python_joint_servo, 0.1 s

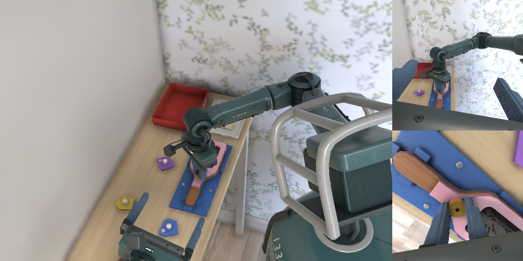R joints 73 55 -81 103 -101 87 -13, 453 -260 43, 0 1 -100, 87 -49 0, 22. L joints 34 29 -3 134 -76 71 -26, 338 69 357, 9 -99 -7, -98 -8 -20, 110. Torso joints 369. Base. Camera 21 513 1170, 34 -59 -73, -89 -45 -4
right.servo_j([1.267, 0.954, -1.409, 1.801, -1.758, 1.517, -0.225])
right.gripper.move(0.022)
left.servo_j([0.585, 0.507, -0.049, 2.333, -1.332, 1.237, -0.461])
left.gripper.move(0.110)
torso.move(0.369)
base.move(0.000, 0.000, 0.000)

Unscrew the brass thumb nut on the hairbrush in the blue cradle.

right.servo_j([1.278, 0.952, -1.422, 1.793, -1.749, 1.513, -0.744])
right.gripper.move(0.000)
